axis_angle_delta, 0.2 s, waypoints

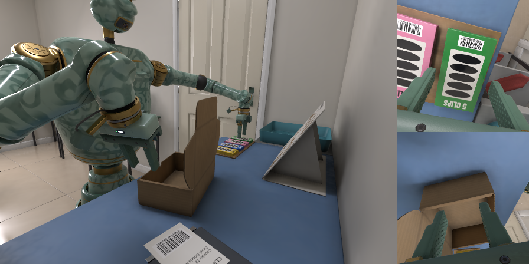R 512 -202 154, -11 40 -91, -96 -27 0, 44. L 429 582 47, 0 1 -100, -6 100 1, 72. Base. Camera 841 -467 328, -55 80 -24, 82 57 2

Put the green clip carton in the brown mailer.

right rotation: 0.00 -0.53 -0.85 0.2
left position: 0.0 0.1 -1.1
base: 0.0 0.0 0.0
